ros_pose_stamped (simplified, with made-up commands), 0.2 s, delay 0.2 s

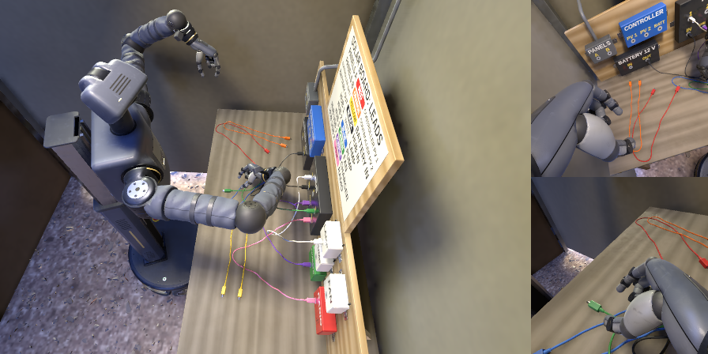R 408 -84 79, -65 3 -76, 7 100 -1, 25, tips 15 19 125, 15 74 126, 7 44 74, -10 41 66, -21 40 60. L 385 291 361, -6 -25 -97, -97 26 -1, 24, tips 16 -20 125, 15 -74 126, 6 -43 74, -10 -40 66, -22 -39 59. Base. Camera 246 -743 1116, 22 52 -83, 95 -32 5
right_pose: {position: {x: 0.4081, y: -0.0839, z: 0.0794}, orientation: {x: -0.034, y: -0.937, z: -0.005, w: 0.347}}
right_gripper: {position: 0.0249}
right_thumb: {thumb_x: 0.0151, thumb_y: 0.0191, thumb_z: 0.1249}
right_index: {index_x: 0.0150, index_y: 0.0740, index_z: 0.1256}
right_middle: {middle_x: 0.0067, middle_y: 0.0440, middle_z: 0.0740}
right_ring: {ring_x: -0.0098, ring_y: 0.0405, ring_z: 0.0658}
right_little: {little_x: -0.0212, little_y: 0.0396, little_z: 0.0596}
left_pose: {position: {x: 0.3849, y: 0.2910, z: 0.3608}, orientation: {x: 0.604, y: -0.786, z: 0.081, w: 0.102}}
left_gripper: {position: 0.0239}
left_thumb: {thumb_x: 0.0157, thumb_y: -0.0198, thumb_z: 0.1248}
left_index: {index_x: 0.0153, index_y: -0.0742, index_z: 0.1256}
left_middle: {middle_x: 0.0065, middle_y: -0.0432, middle_z: 0.0739}
left_ring: {ring_x: -0.0098, ring_y: -0.0404, ring_z: 0.0658}
left_little: {little_x: -0.0215, little_y: -0.0391, little_z: 0.0595}
base: {forward: 0.0000, left: 0.0000, turn_left: 0.000}

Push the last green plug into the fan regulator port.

right_pose: {position: {x: 0.3965, y: -0.0800, z: 0.0539}, orientation: {x: -0.096, y: -0.932, z: -0.032, w: 0.347}}
right_gripper: {position: 0.0252}
right_thumb: {thumb_x: 0.0150, thumb_y: 0.0193, thumb_z: 0.1249}
right_index: {index_x: 0.0152, index_y: 0.0745, index_z: 0.1247}
right_middle: {middle_x: 0.0066, middle_y: 0.0440, middle_z: 0.0742}
right_little: {little_x: -0.0209, little_y: 0.0396, little_z: 0.0589}
left_pose: {position: {x: 0.3849, y: 0.2907, z: 0.3611}, orientation: {x: 0.604, y: -0.786, z: 0.081, w: 0.101}}
left_gripper: {position: 0.0243}
left_thumb: {thumb_x: 0.0156, thumb_y: -0.0199, thumb_z: 0.1248}
left_index: {index_x: 0.0153, index_y: -0.0741, index_z: 0.1256}
left_middle: {middle_x: 0.0065, middle_y: -0.0433, middle_z: 0.0740}
left_ring: {ring_x: -0.0099, ring_y: -0.0403, ring_z: 0.0656}
left_little: {little_x: -0.0213, little_y: -0.0391, little_z: 0.0595}
base: {forward: 0.0001, left: 0.0000, turn_left: 0.001}
